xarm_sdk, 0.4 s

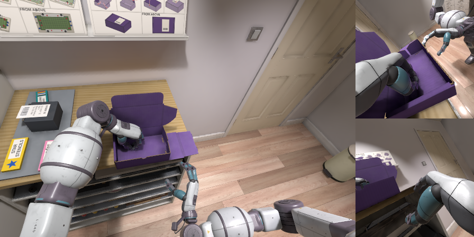R 596 -31 833, 97 9 -24, 21 -82 53, 85, tips 21 5 153, 30 110 154, 6 110 154. L 777 113 901, 0 -1 -100, 24 97 -1, 0, tips 22 -52 151, 29 -70 153, 6 -72 153. Base. Camera 330 243 1630, 52 -42 -74, -50 -86 14
right.set_servo_cartesian([595.6, -30.6, 832.5, 114.1, -54.7, 75.4])
right.set_gripper_position(605)
right.move_thumb(21.5, 5.3, 153.1)
right.move_index(30.0, 110.2, 154.5)
right.move_middle(5.8, 110.4, 154.3)
left.set_servo_cartesian([777.5, 112.9, 901.4, -179.4, 0.3, 166.2])
left.set_gripper_position(0)
left.move_thumb(21.9, -52.1, 150.7)
left.move_index(29.4, -69.6, 152.8)
left.move_middle(6.0, -72.5, 153.5)
base.move(0.0, 0.0, 0.0)

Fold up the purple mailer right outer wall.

right.set_servo_cartesian([631.2, -41.5, 844.3, 115.0, -54.4, 74.8])
right.set_gripper_position(607)
right.move_thumb(21.5, 5.1, 153.0)
right.move_index(30.0, 110.4, 154.5)
right.move_middle(5.8, 111.2, 154.3)
left.set_servo_cartesian([778.3, 117.0, 883.2, -180.0, 0.1, 166.2])
left.set_gripper_position(72)
left.move_thumb(21.0, -43.7, 153.2)
left.move_index(29.6, -73.5, 154.5)
left.move_middle(5.9, -73.6, 154.1)
